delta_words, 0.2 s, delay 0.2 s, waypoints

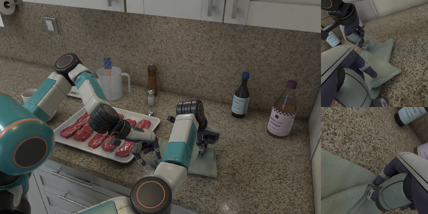R 163 664 748, 8 97 -24, 61 14 78, 0, tips 17 47 121, 17 61 122, 7 34 72, -8 28 64, -17 31 56. L -30 629 668, 22 97 -13, -91 16 -37, 21, tips 15 -19 122, 15 -75 123, 6 -37 87, -9 -32 78, -18 -32 70. Camera 698, 0 53 85, 100 0 0

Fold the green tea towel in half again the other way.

R left 1 near 2 open 1t504530480i504471488m501499498r500500498l501500501 L right 43 down 22 near 11 tipaway 1 tipleft 6 close 7t500495500i500505500m500500500r500500499l501500499
